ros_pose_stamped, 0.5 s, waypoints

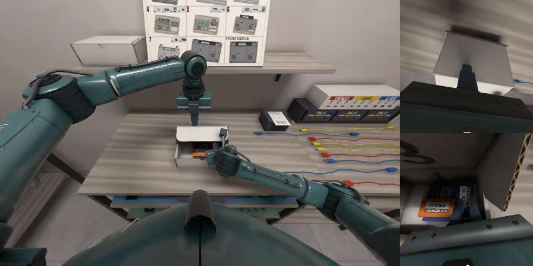R 476 -78 846, 75 0 -66, 14 -98 16, 14. L 497 19 983, 0 0 -100, -1 -100 0, 0. Base. Head 0 45. Camera 110 0 1317, 71 0 -71, 0 -100 0
right_pose: {position: {x: 0.4761, y: -0.0780, z: 0.8461}, orientation: {x: 0.906, y: 0.099, z: 0.410, w: 0.042}}
right_gripper: {position: 0.0140}
left_pose: {position: {x: 0.4969, y: 0.0194, z: 0.9835}, orientation: {x: 1.000, y: -0.003, z: -0.001, w: 0.000}}
left_gripper: {position: 0.0000}
base: {forward: 0.0000, left: 0.0000, turn_left: 0.000}
head: {pan: 0.001, tilt: 0.785}

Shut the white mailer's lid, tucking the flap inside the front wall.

right_pose: {position: {x: 0.4776, y: -0.0721, z: 0.8424}, orientation: {x: 0.908, y: 0.100, z: 0.404, w: 0.046}}
right_gripper: {position: 0.0294}
left_pose: {position: {x: 0.4973, y: 0.0194, z: 0.9829}, orientation: {x: 1.000, y: -0.003, z: -0.002, w: 0.000}}
base: {forward: 0.0000, left: 0.0001, turn_left: 0.000}
head: {pan: 0.003, tilt: 0.784}
